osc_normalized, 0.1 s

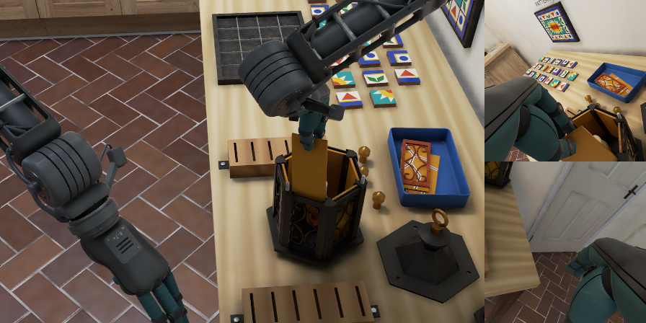R 265 -260 1005, 1 0 -100, 98 17 1, 96, tips 15 -12 123, 21 106 124, 4 106 125, -13 107 122. L 232 77 1080, 2 8 -100, 45 -89 -6, 0, tips 14 -37 124, 23 -51 125, 6 -51 125, -10 -43 56. Base. Camera 733 -498 1752, -55 47 -69, 65 76 0

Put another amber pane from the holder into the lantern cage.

[0.000, 0.000, 0.000, 0.000, 0.000, 0.000, -1.00, 0.000, 0.000, 0.000, 0.000, 0.000, 0.000, 0.000, 0.000, 0.000, 0.000, 0.000, 0.000, 0.013, 0.009, -0.024, -0.009, 0.023, 0.000, 1.00, 0.000, 0.000, 0.000, 0.000, 0.000, 0.000, 0.000, 0.000, 0.000, 0.000, 0.000, 0.000, 0.000, 0.000, 0.000]
